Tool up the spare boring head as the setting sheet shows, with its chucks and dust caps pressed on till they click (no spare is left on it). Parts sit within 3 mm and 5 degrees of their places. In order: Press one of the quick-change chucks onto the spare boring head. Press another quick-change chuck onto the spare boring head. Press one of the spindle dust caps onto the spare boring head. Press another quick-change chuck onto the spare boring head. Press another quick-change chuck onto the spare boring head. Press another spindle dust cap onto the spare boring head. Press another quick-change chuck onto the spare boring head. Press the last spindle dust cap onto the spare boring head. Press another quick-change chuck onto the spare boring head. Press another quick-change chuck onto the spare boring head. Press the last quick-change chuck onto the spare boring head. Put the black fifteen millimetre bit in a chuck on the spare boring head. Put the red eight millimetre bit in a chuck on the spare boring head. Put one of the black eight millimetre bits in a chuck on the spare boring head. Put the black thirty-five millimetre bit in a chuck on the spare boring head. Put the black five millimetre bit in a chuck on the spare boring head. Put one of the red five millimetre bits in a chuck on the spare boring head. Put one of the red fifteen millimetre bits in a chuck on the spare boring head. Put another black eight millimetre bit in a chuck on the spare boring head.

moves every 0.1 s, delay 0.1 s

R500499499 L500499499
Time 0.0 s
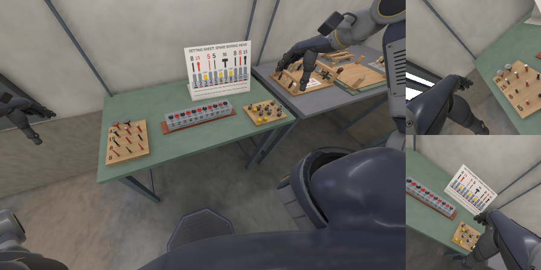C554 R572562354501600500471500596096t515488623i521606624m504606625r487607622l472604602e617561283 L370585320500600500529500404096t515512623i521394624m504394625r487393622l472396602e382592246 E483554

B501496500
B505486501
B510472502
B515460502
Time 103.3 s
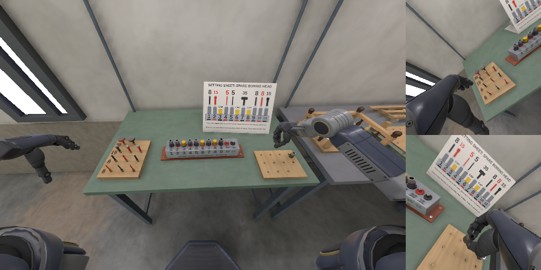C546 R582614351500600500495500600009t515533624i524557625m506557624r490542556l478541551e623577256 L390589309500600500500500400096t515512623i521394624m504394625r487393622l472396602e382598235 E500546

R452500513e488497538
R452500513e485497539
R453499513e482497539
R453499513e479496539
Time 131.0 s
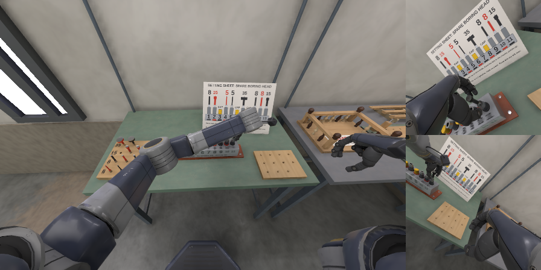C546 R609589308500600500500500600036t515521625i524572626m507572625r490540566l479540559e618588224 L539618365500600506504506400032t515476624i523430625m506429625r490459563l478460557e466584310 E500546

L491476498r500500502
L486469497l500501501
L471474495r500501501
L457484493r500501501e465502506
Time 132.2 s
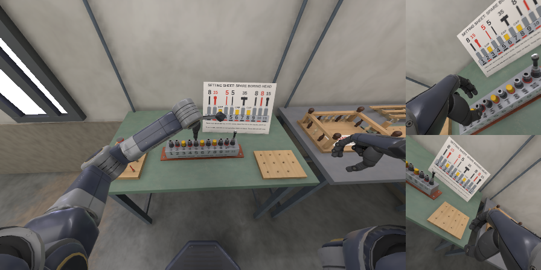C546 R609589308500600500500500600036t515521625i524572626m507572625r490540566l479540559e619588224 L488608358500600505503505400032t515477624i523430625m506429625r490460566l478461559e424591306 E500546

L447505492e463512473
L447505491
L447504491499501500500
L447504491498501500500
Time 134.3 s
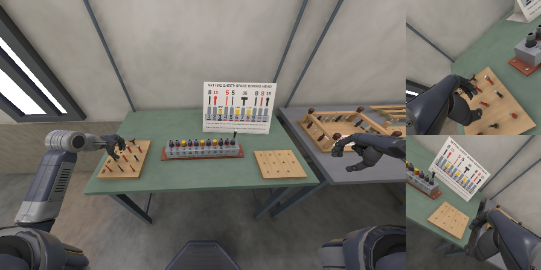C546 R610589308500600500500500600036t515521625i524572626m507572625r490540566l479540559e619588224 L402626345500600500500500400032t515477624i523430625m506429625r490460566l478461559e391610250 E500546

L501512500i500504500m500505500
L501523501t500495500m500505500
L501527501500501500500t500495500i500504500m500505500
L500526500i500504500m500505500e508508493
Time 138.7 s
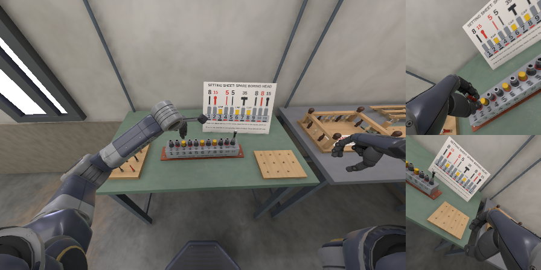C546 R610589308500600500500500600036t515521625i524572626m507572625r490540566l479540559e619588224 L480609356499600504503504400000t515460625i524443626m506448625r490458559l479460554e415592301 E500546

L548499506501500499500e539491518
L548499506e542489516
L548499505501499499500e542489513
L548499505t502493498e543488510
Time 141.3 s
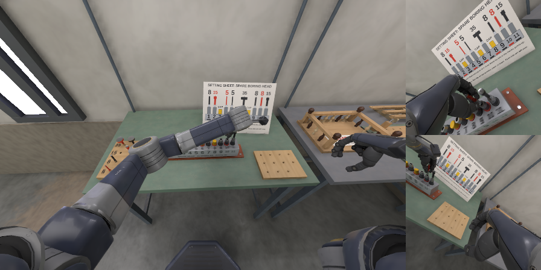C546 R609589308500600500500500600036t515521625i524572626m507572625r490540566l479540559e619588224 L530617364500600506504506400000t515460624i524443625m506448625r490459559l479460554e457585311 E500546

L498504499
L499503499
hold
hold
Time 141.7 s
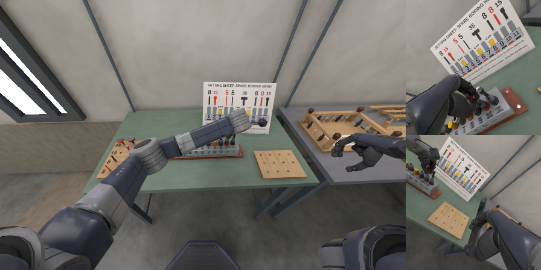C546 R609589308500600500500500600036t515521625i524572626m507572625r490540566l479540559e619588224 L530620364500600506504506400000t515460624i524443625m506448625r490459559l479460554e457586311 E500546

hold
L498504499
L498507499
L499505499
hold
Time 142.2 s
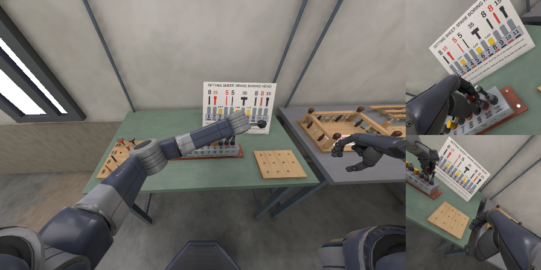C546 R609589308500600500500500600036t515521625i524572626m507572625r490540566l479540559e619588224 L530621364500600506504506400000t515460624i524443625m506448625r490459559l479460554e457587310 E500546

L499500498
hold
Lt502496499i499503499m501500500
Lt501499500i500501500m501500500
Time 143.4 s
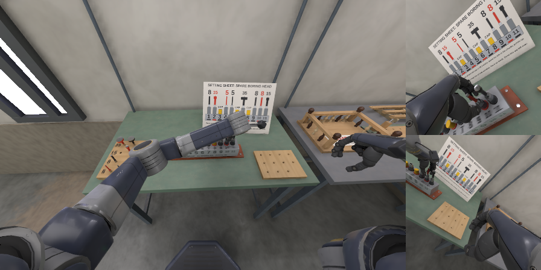C546 R609589308500600500500500600036t515521625i524572626m507572625r490540566l479540559e619588224 L530622364500600506504506400025t515472625i525431626m506433625r490459561l478460555e457587310 E500546

L499496499r500500502l500500502
L498492498r500500502
L496485498r500500502e499491504
L494476499r500500502e498487505
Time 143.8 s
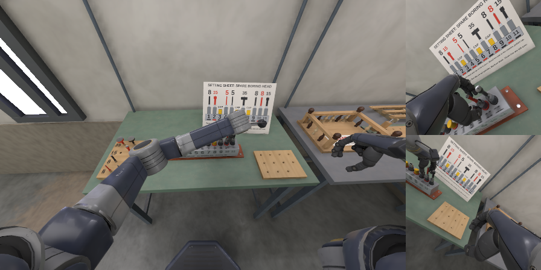C546 R609589308500600500500500600036t515521625i524572626m507572625r490540566l479540559e619588224 L530620364500600506504506400032t515477624i524430626m506429625r490459563l478460558e457586311 E500546

L490469499l501501501e496486505
L478470496r500501501e485490505
L464475493r500501501e472498503
L455487492500498500500e465504500
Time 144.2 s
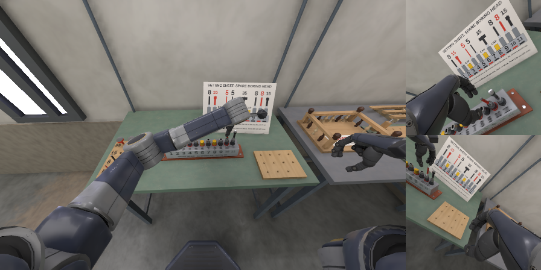C546 R609589308500600500500500600036t515521625i524572626m507572625r490540566l479540559e618588224 L525608364500600506504506400032t515477624i524430626m506429625r490459565l479461559e452581313 E500546

L451500491499496500500
L450506490499494500500
L451506491499493500500
L451505491498492500500e466512488
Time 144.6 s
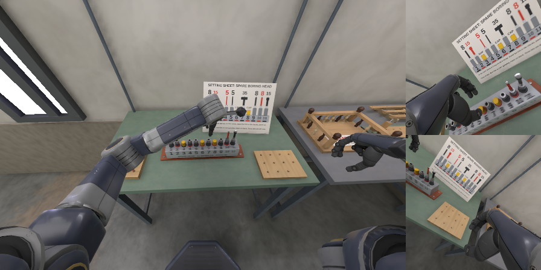C546 R609589308500600500500500600036t515521625i524572626m507572625r490540566l479540559e619588224 L504606360500600506510506401032t515477624i524430626m506429625r490460566l479461559e436586311 E500546

L450505490498492500500e466508487
L450506490499493500500
L450506491499493500500
L451505491499492500500
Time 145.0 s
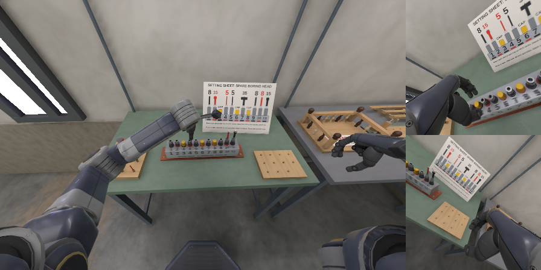C546 R609589308500600500500500600036t515521625i524572626m507572625r490540566l479540559e619588224 L482609356500600504522504402032t515477624i524430626m506429625r490460566l479461559e420591304 E500546

L451505491499492500500e471509478
L451505491499492501500e471507477
L450505491499493500500e473508474
L450506491498493500500e475509472
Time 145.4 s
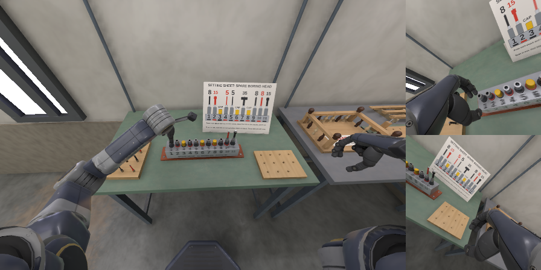C546 R610589308500600500500500600036t515521625i524572626m507572625r490540566l479540559e619588224 L461611353500600503533503406032t515477624i524430626m506429625r490460566l479461559e407596294 E500546

L451506490499492500500e478508471
L451505490499492500500e480508471
L451505491499493500500e482507470
L451507491499493500500e485507469
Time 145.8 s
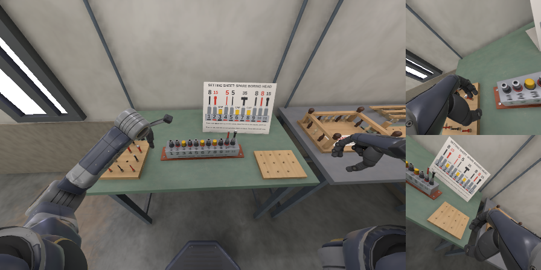C546 R610589308500600500500500600036t515521625i524572626m507572625r490540566l479540559e619588224 L439614349500600501544501410032t515477624i524430626m506429625r490460566l479461559e397600281 E500546

L454510491499494500500e488508469
L464517493499496500500e493511471
L476523495e498513475
L487522497e502512482
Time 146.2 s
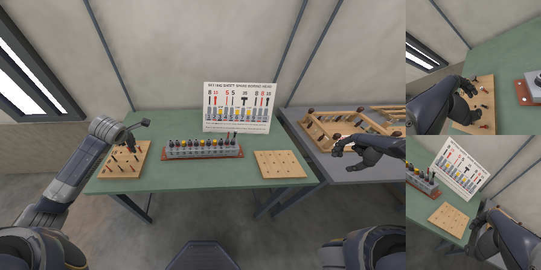C546 R610589308500600500500500600036t515521625i524572626m507572625r490540566l479540559e619588224 L420619346501600500551500414032t515477624i524430626m506429625r490460566l479461559e392605267 E500546

L495516498e503508489
L499508499
hold
L500500499
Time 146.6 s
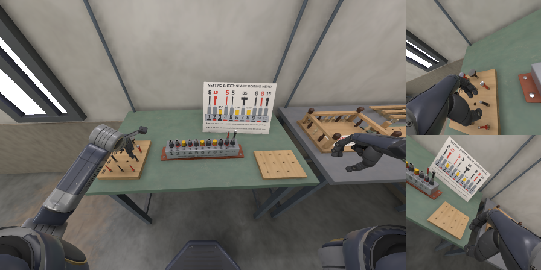C546 R610589308500600500500500600036t515521625i524572626m507572625r490540566l479540559e619588224 L416626345500600500552500414032t515477624i524430626m506429625r490460566l479461559e392608261 E500546

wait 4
L500500499
hold
hold
hold
L501512501t500494500i500506500m500504500
L502524502
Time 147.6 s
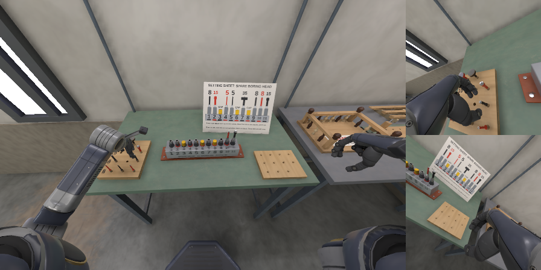C546 R610589308500600500500500600036t515521625i524572626m507572625r490540566l479540559e619588224 L416627345500600500552500414032t515477624i524430626m506429625r490460566l479461559e393608261 E500546

L501528501i500506500m500504500
L500526500t500495500i500506500m500504500e506510489
L500520499t500496500i500506500m500504500e504507491
L499514499t500496500i500506500m500504501e503505494
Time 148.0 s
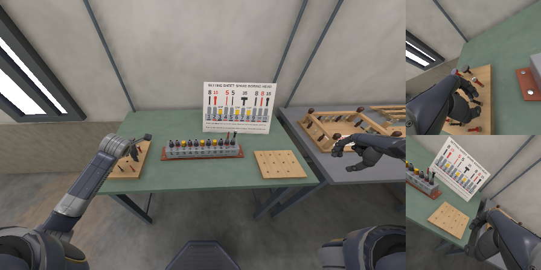C546 R610589308500600500500500600036t515521625i524572626m507572625r490540566l479540559e619588224 L417638346500600499552499414019t515470625i524437626m506434625r490460566l479461559e396613257 E500546

L499509499t500495500i500506500m500504501e502504496
L500505499t500495500i500506500m500505500e501502497
L500502499t500495500i500507500m500506500
Lt500495500m500506500
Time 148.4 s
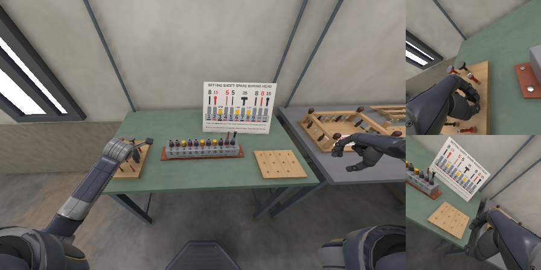C546 R610589308500600500500500600036t515521625i524572626m507572625r490540566l479540559e619588224 L417643346500600500552500414007t515464625i524445626m506440626r490460566l479461559e397615256 E500546

L499500499t500495500m500506500
Lt500496498i499503498m500502498
Lt501492497i499504498m499503497r500500497l500500498
hold
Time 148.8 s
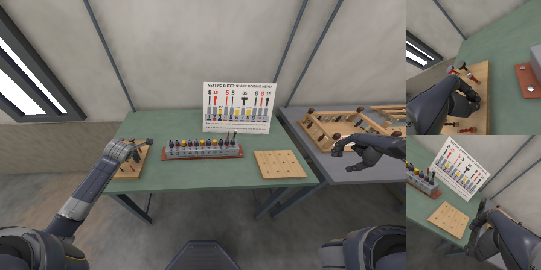C546 R610589308500600500500500600036t515521625i524572626m507572625r490540566l479540559e619588224 L417643346500600500552500414001t515462625i524450626m507443627r490460566l479461559e397615255 E500546

Lt501492498i499503500m500506498r500500497l501500497
Lr500500497
Lt500495498i499503499m500504498r500500498
Lt500499499i500501499m499501499r500500501l500500501
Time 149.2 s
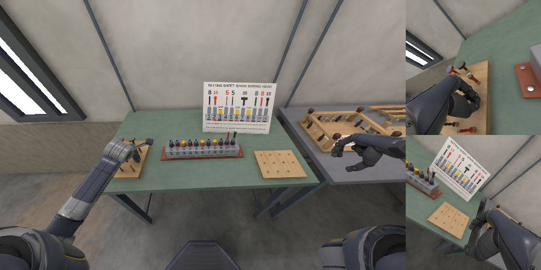C546 R610589308500600500500500600036t515521625i524572626m507572625r490540566l479540559e619588224 L417643346500600500552500414000t516460624i523451625m507443626r490460562l479461556e397615255 E500546

L499499499t500501500i501498500m499499500
Lt500502500i501496500m500498500
Lt500503500i500496500m500497500
Lt500505500i500495500m500496499
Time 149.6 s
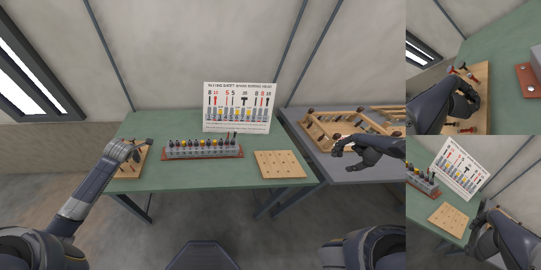C546 R610589308500600500500500600036t515521625i524572626m507572625r490540566l479540559e619588224 L417643346500600500552500414001t515462624i524450625m506441626r490460563l479461557e397615255 E500546

Lt500507500i501486501m500493499r500500502l500500501
Li500486500l500500502
Li499490500m500499500r500500502
Li499498500m500502500
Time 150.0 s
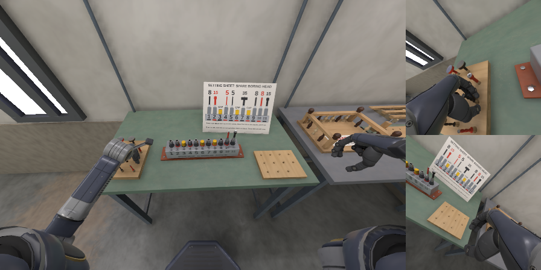C546 R610589308500600500500500600036t515521625i524572626m507572625r490540566l479540559e619588224 L417643346500600500552500414018t515468624i524437625m506434625r490460564l479461558e397615255 E500546

Li500502500r500500501
Li500503500l500500501
hold
hold
hold
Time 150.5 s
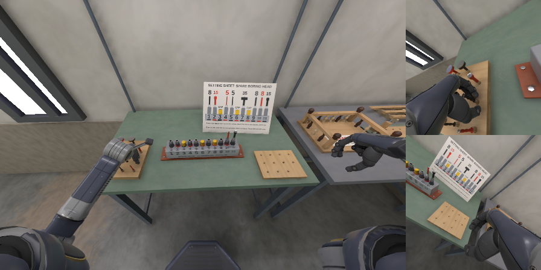C546 R610589308500600500500500600036t515521625i524572626m507572625r490540566l479540559e619588224 L417643346500600500552500414018t515470624i523437625m506436625r490460566l478461560e397615255 E500546

hold
Lt500496500i500503500m501504500
hold
Lt500496500i500504500m500504500
Lt500496500i500504500m500505500
Li500504500m500505500
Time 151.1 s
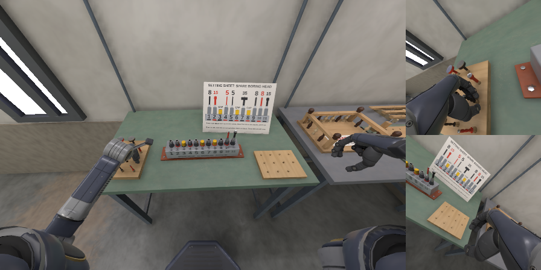C546 R610589308500600500500500600036t515521625i524572626m507572625r490540566l479540559e619588224 L417643346500600500552500414010t515465624i524441625m506440625r490460566l478461560e397615255 E500546

Lt500496500i500504500m500505500
Lt500496500i500504500m500505500
Lt500501500i500504500m499500500
Lt500498499i500501500m500501499
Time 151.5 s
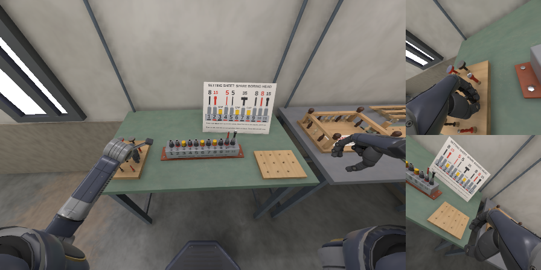C546 R610589308500600500500500600036t515521625i524572626m507572625r490540566l479540559e619588224 L417643346500600500552500414003t515463625i524445625m507445626r490460566l478461560e397615255 E500546

Lt500493497i499501499m500503498r500500498l501500498
Lt500494498i499500499m500502499r500500497
Li499502499m500503499r500500497l501500497
Lr500500497
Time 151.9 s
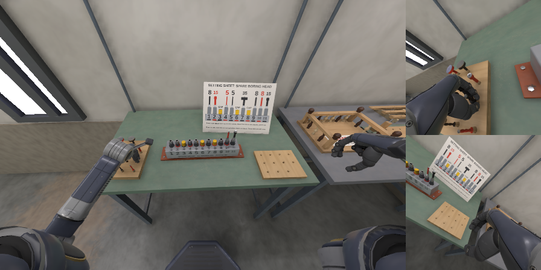C546 R610589308500600500500500600036t515521625i524572626m507572625r490540566l479540559e619588224 L417643346500600500552500414002t515462624i523444625m506445625r490460564l479461558e397615255 E500546

Ll500500498
Lt500496499r500499498l500499498
hold
hold
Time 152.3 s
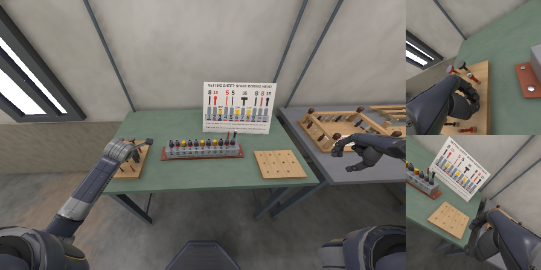C546 R610589308500600500500500600036t515521625i524572626m507572625r490540566l479540559e619588224 L417643346500600500552500414002t515462624i523445625m507446625r490459561l479460555e397615255 E500546

Lr500499499l500500499
Lt500495499
Lr500499499
hold
Lr500500499l500499499
Li500503499
L500496499t500495498
L500489499
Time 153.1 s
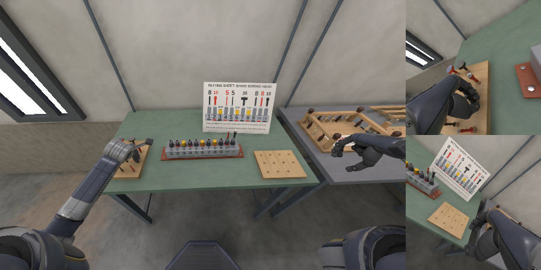C546 R610589308500600500500500600036t515521625i524572626m507572625r490540566l479540559e619588224 L417643346500600500552500414002t515462624i524445625m507446625r490458559l478459553e397615255 E500546

L500479499t500494498i499503499m499504498r499500499
L500469499
L500460499e488483517
L500454499500501500500i499504499m500503499r500499499l501500499e486478520
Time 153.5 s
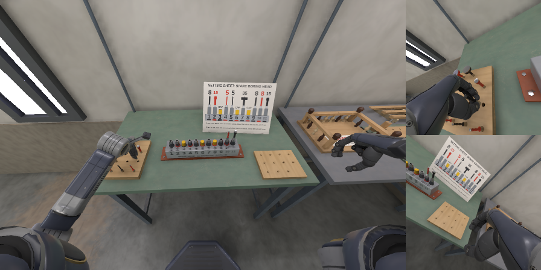C546 R610589308500600500500500600036t515521625i524572626m507572625r490540566l479540559e619588224 L417632346500600500552500414001t515461624i524445625m506446625r490458558l478459553e395612259 E500546

L507453500501503500500t500496499i499503499m500501500l501500500e489477523
L519456502501506500500r500500501e495477528
L531467504500507501500e502481532
L542481506500507500500l500501501e509487533
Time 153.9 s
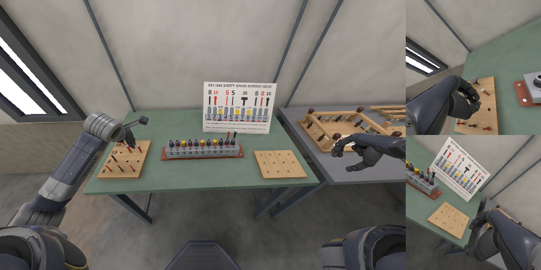C546 R610589308500600500500500600036t515521625i524572626m507572625r490540566l479540559e619588224 L423612347500600501546501411001t515462624i523445625m506446625r490458558l479459553e391602269 E500546

L547492507501507500500e514492531
L549498507501507500500e517494529
L549500506501507500500e520494529
L549500506501507500500e523494528
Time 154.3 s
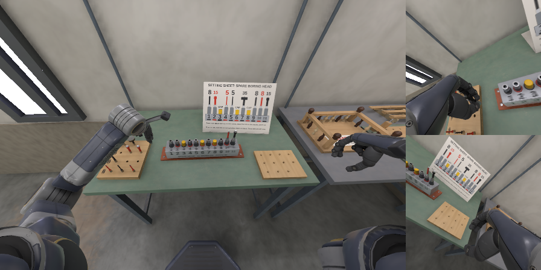C546 R610589308500600500500500600036t515521625i524572626m507572625r490540566l479540559e619588224 L444609350499600502536502407001t515462624i523445625m506446625r490458559l478460554e396597283 E500546

L549499507501507500500e525494527
L549499507501507500500e527494526
L549500507501508500500e528494524
L548499507501508500500e529492523
